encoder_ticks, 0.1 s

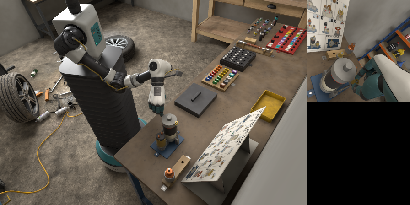R joints 34 -5 88 -50 -107 61, 506 -315 204, 1 -11 -99, 17 -98 11, 2, tips 15 33 124, 16 58 126, 6 44 74, -10 40 66, -21 39 59. Torso joints 441. Base. Camera 705 -924 970, -24 64 -73, 96 26 -10
2432,1988,3051,1474,835,2739,2,15,33,124,16,58,126,6,44,74,-10,40,66,-21,39,59,441,0,0,2048

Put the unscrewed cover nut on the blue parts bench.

2350,2021,3219,1632,938,2489,0,16,46,120,18,45,121,7,44,71,-10,40,63,-20,40,56,441,0,0,2048
